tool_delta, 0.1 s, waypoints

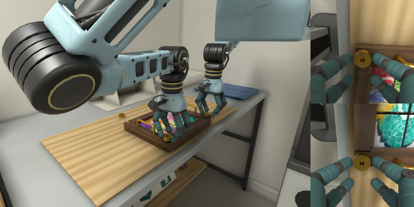R 211 275 666, 0 100 0, -74 0 67, 26, tips 18 -22 131, 19 21 132, -19 21 131, -19 -21 131. L 45 275 492, 1 100 0, -75 0 66, 26, tips 19 21 131, 19 -21 131, -19 -20 131, -19 21 131. Base. Camera 332, 0 34 94, 100 1 0

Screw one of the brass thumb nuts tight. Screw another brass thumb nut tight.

R501509500501499451501t500499500i500500500m500500500r500500500 L502508500500500451499t500500500i500500500m500500500r500500500 B500500500
